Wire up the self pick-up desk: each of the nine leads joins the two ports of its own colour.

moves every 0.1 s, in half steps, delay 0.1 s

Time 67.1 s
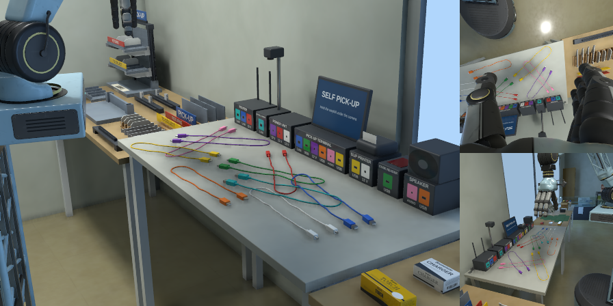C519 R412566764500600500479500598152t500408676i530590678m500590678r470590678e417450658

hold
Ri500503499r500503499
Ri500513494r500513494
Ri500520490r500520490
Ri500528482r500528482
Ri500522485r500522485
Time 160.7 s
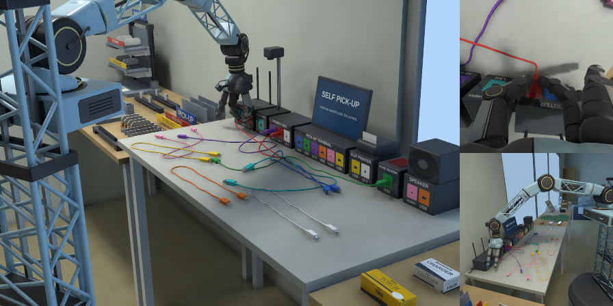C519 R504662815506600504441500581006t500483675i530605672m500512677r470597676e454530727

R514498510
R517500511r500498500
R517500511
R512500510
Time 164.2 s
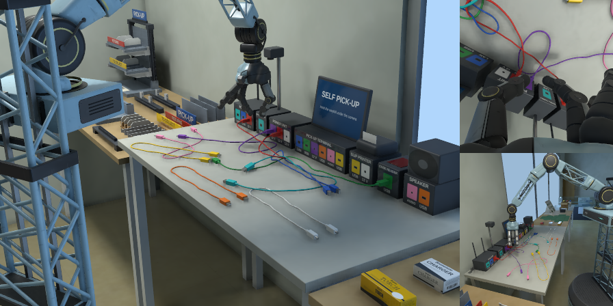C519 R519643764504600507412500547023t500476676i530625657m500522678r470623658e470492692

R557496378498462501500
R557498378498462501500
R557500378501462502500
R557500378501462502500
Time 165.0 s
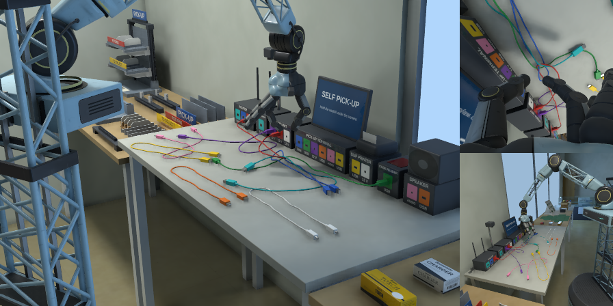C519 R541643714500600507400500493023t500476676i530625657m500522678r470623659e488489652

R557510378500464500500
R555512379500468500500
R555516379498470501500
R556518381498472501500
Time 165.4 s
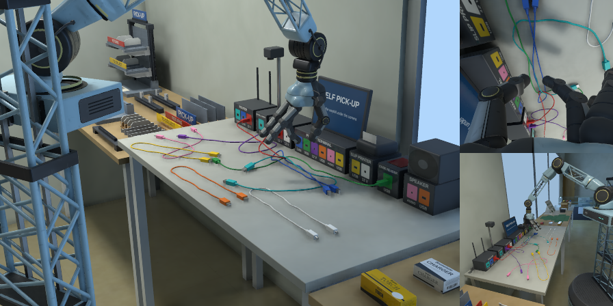C519 R552645690498600506405500470023t500476676i530625657m500522678r470623659e494493632

R555522383500472500500
R549528392500478500500e518538412
R542536405499482498500e522554404
R531542435499488498500e523564412
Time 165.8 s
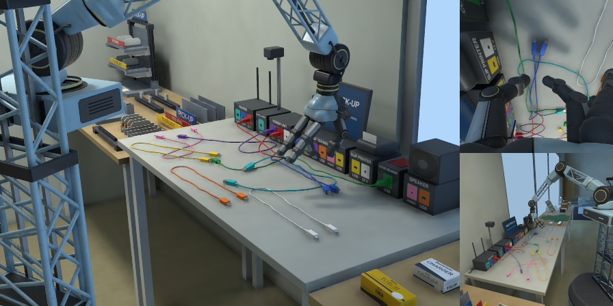C519 R562651668497600505411500454023t500476676i530625657m500522678r470623659e499501613

R516546462499492498500e520562435
R508536486e513544467
R499520498e507520489
Re502504499
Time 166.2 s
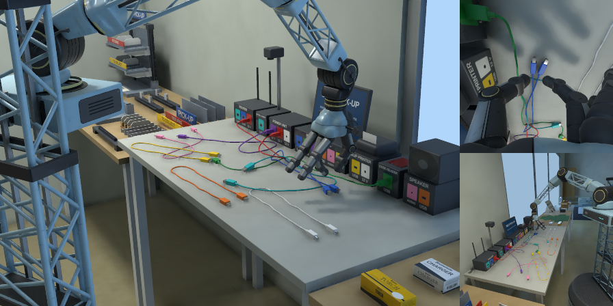C519 R565658663497600505413500451023t500476676i530625657m500522678r470623659e502511604

R498500501500500500500
hold
Rt500501500m500499500r500502498
R503508501500504500500t500504500m500495500
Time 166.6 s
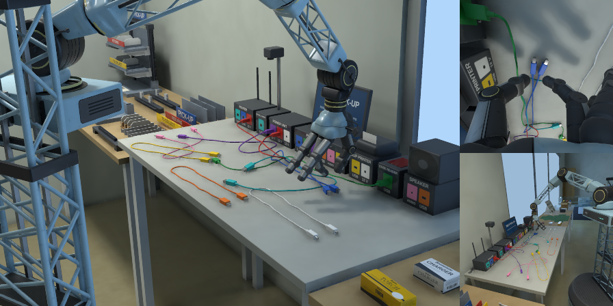C519 R565658663497600505413500451023t500476676i530625657m500522678r470623659e502511604

R505516502500506500500
R505524502500508500500t500504500m500495500
R507522502500508500500t500504500m500495500
R505522502500506500500t500504500m500495500
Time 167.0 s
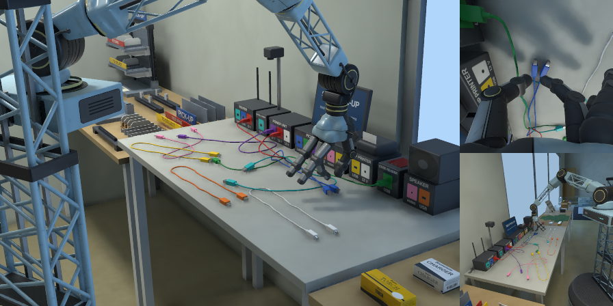C519 R566662663497600505411500455013t500480676i530625657m500517678r470622659e503514605

R503522503t500504500m500495500
R501524502500502500500t500504500m500495500
R500518500t500504500m500495500
R500510500t500504500m500495500
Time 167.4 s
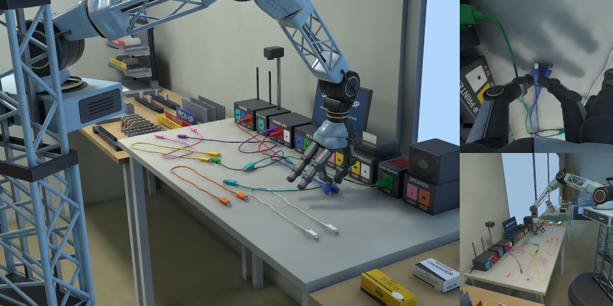C519 R566667663497600505410499457003t500484676i530625657m500511678r470622659e505517607

Rt500504500m500496500
Rt500504500m500497500
Rt500504500
Rt500503499i500499501m500494498r500502498
Rt500501499m500496498r500503497
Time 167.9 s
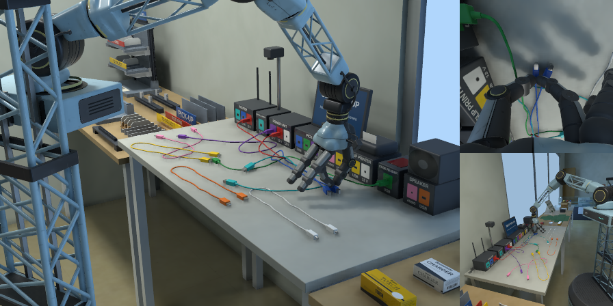C519 R566667663497600505410500457000t500488676i530625657m500508679r470622660e505517607

Rt500495500m500503499
Rt500490500i500501500m500511500r500504496
Rt500489500m500514500
R500500500t500491500r500505496
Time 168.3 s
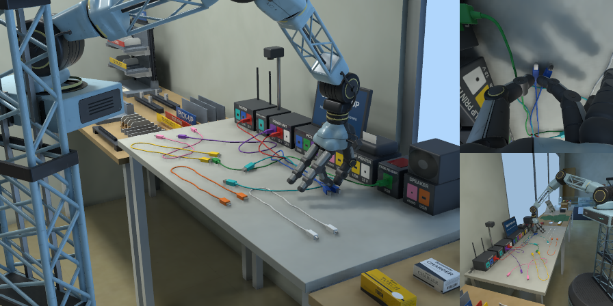C519 R566667663497600505410500457011t500481676i530625656m500516678r470621660e505517607

Rm500507500r500503497
Rr500503497
Rr500501499
Rm500502500
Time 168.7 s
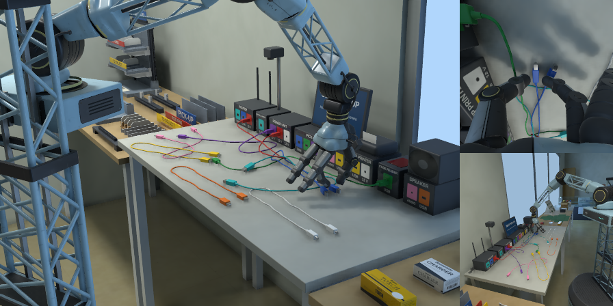C519 R566667663497600505410500457023t500476676i530624658m500522678r470625657e505517607

R500502500
R500506500
R498508501
R498510501
R497512499m500502502
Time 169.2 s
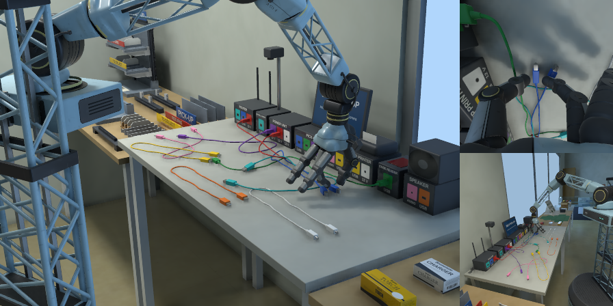C519 R566668663497600505410500457021t500476676i530624658m500521677r470625657e505518607

R497514499m500504502
R497514499m500505503
R498516501m500507503
R500508500
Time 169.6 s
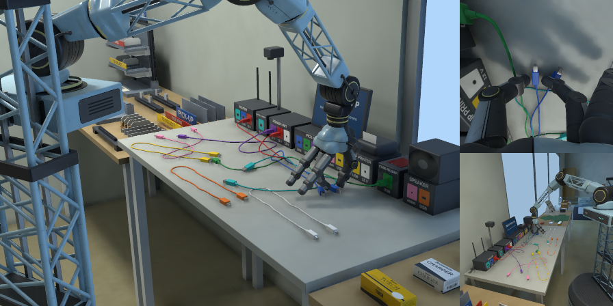C519 R566670663497600505410499457023t500476676i530624658m500522678r470625657e505520607

R500504500
hold
hold
Rt500503500m500496500
Rt500504500m500494499
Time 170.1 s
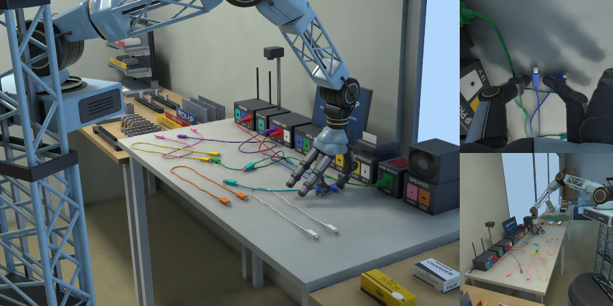C519 R566670663497600505410500457024t500476676i530624658m500523679r470625657e506520607

hold
Rt500505500m500494499
Rm500495500
Rt500504500m500496500
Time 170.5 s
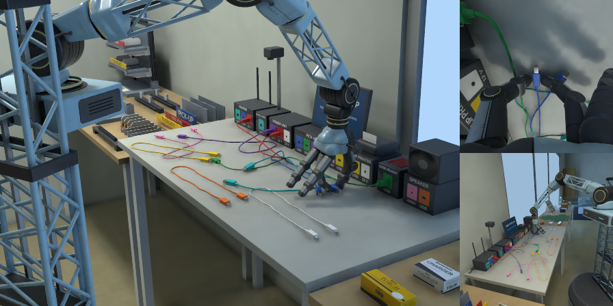C519 R566670663497600505410500457014t500480676i530624658m500517678r470625657e505520607

R497504499t500505500m500499500
Rt500504499i500500499m500494498r500498502
Rt500509497i500497503m500487495r500494506
Rt500512495i500493506m500481492r500493506
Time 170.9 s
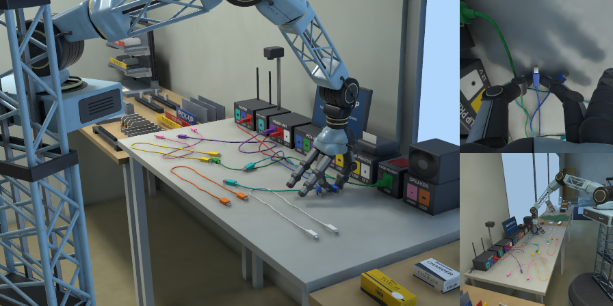C519 R566670663498600506410500457011t500481676i530622659m500516678r470624657e505519607

Ri500492507r500491507
R497502499i500491507r500491507
R490500495i500492506r500494504
R478498491i500494504r500497502
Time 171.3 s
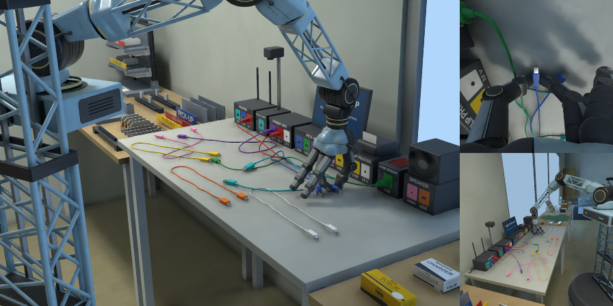C519 R566670663497600505410500457008t500482675i530613667m500514678r470611669e505519607

R463498486
R455498483500504500500
R452500480502506499500i500497502r500502498
R450500480502506499500i500495503
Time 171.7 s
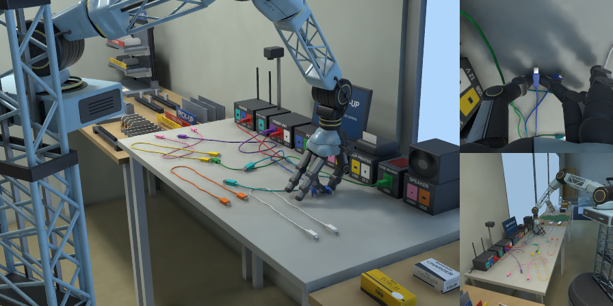C519 R560670661497600505409500458008t500482675i530608670m500514678r470606672e504515606

R455502483
R465500487
R478502493
Ri500498501
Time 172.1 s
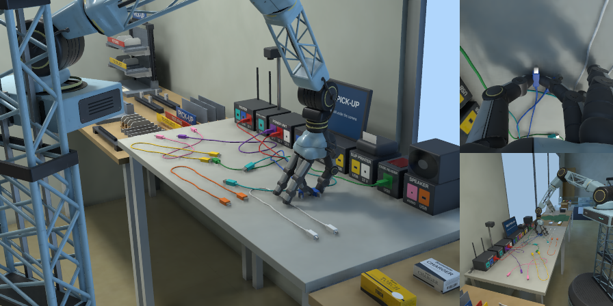C519 R551670657498600506408501460008t500482675i530604673m500514678r470602674e501509604

hold
hold
Rt500508497m500487495r500505497
Rt500503499m500495498r500502499
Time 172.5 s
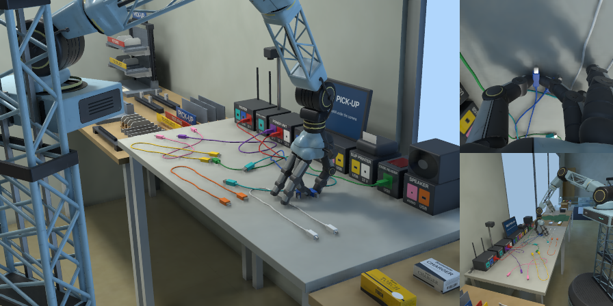C519 R550670657498600506408501460008t500482675i530602674m500514678r470602674e501509604

Rt500499500i500501500m500501500r500501500
hold
Rt500499500
Rt500499500i500499500m500501500r500499501
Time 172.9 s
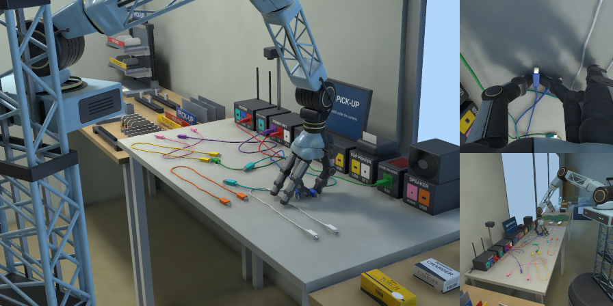C519 R550670657498600506408501460011t500481675i530603673m500516678r470602674e501509604

Rt500496500i500504497m500504500r500503498
Rt500493500i500507495m500507500r500510494
Rt500492500i500512492m500508500r500512492
Rt500492501i500513491m500508501r500512492
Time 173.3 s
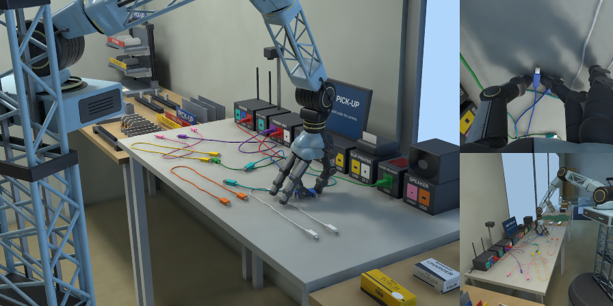C519 R550671657498600506408501460020t500477675i530609669m500521678r470610669e501509604

R500498500t500493501i500513490r500510492
R500478500t500498501i500511491m500503501r500511490
R500458500500508500500t500503499i500506495m500494498r500509493
R498446501500536500500t500509498i500498502m500486496r500504496
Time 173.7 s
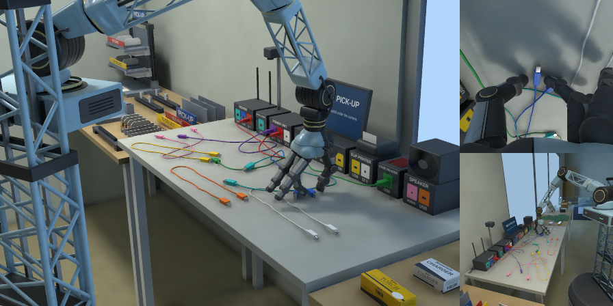C519 R550666657498600506408501462028t500473676i530623659m500524678r470619662e500506604

R494452502500568500500t500513496i500492506m500481493r500497502
R495458504499588503500t500499500i500502498m500503501r500504497
R494464502499592503500t500497501
R494470500498594501500
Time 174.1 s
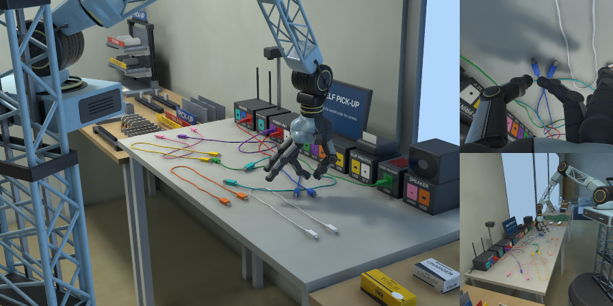C519 R549658657501600506400500507011t500480674i530620661m500514675r470621660e496497609

R492472501500594500500m500505502
R493474505500594500500t500499501
R493474503500592500500
R493476503498592501500
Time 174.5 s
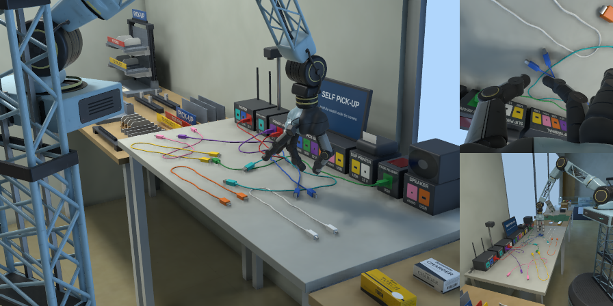C519 R548652658505600505432500573024t500476676i530625657m500523678r470624657e490486625

R493476503499594503500
R491478504501594502500
R491476504500594500500
R487480505498592501500
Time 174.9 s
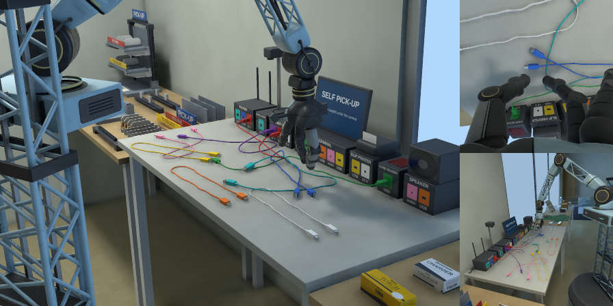C519 R546648658506600501492499600024t500476676i530625657m500523678r470624657e485480638

R486484507498592501500
R483498506498594501500
R482510504500594500500
R483522506500592500500
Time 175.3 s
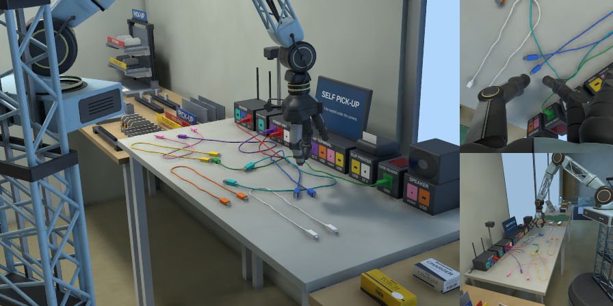C519 R544646659506600497548500588024t500476676i530625657m500523678r470624657e481478649

R487526505500592500500
R491532504500594500500
R494534502500590500500
R496542501500572500500
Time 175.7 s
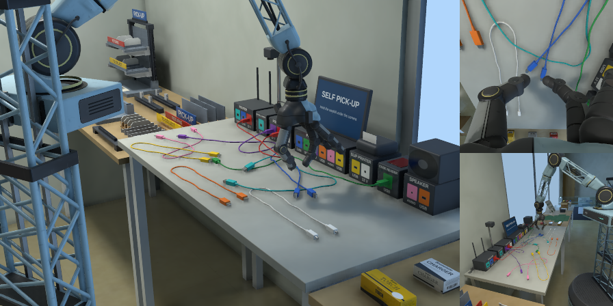C519 R541653660503600495595499533024t500476676i530625657m500523678r470624657e480484664

R498542501500552500500e511540541
R500528500500528500500e508528527
R500510500e502510512
hold
